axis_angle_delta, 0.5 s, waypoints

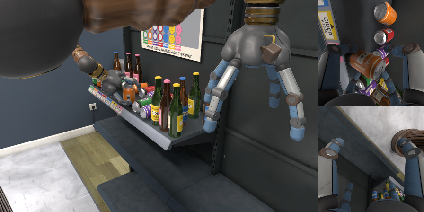R 504 -646 298, 0 0 -100, 0 100 0, 195, tips 0 -110 179, 109 0 179, 0 109 179, -109 0 179. L 646 167 77, 76 1 -64, 45 71 54, 107, tips 0 64 178, 63 0 179, 0 -63 178, -63 -1 179. Base. Camera 81 -921 502, 53 76 -38, 82 -57 1

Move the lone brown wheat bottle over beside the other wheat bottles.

right position: 0.0 0.1 0.1; rotation: -0.96 0.19 0.18 0.2
left position: -0.4 0.1 1.4; rotation: -0.01 1.00 -0.01 30.9; gripper: 10.8; thumb: 0.0 0.0 0.0; index: 0.0 0.0 0.0; middle: -0.1 0.0 0.0; ring: 0.0 0.0 0.0
base: 0.0 0.0 0.0
